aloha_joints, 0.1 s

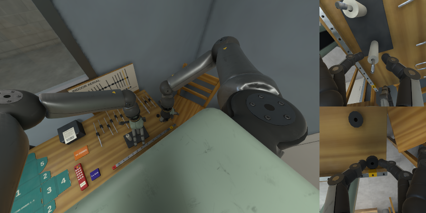R joints 84 54 -125 120 -58 -23 -119, 358 -290 55, 0 -5 -100, -1 -100 5, 21, tips 0 -21 145, 23 89 139, 0 18 147, -23 89 139. L joints 90 -9 -120 90 -60 3 -21, 391 -89 94, -6 1 -100, 87 -49 -6, 34, tips 0 27 145, 23 -103 129, 0 -25 147, -23 -102 130. Torso joints 827. Base. Camera 111 -44 760, 43 -32 -84, -59 -81 0
[1.564, -0.152, -2.087, 1.571, -1.054, 0.053, -0.365, 0.27, 0.000, 0.027, 0.145, 0.023, -0.103, 0.129, 0.000, -0.025, 0.147, -0.023, -0.102, 0.130, 1.461, 0.946, -2.176, 2.086, -1.021, -0.407, -2.075, 0.17, 0.000, -0.021, 0.145, 0.023, 0.089, 0.139, 0.000, 0.018, 0.147, -0.023, 0.089, 0.139, 0.827, 0.000, 0.000, 0.000]

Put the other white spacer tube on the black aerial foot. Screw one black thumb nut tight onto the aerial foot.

[1.607, -0.138, -2.059, 1.612, -1.074, 0.076, -0.342, 0.27, 0.000, 0.027, 0.145, 0.023, -0.102, 0.130, 0.000, -0.025, 0.147, -0.023, -0.102, 0.129, 1.464, 0.947, -2.176, 2.090, -1.024, -0.406, -2.073, 0.05, 0.000, -0.017, 0.144, 0.023, 0.090, 0.138, 0.000, 0.011, 0.145, -0.023, 0.089, 0.139, 0.826, 0.000, 0.000, 0.000]
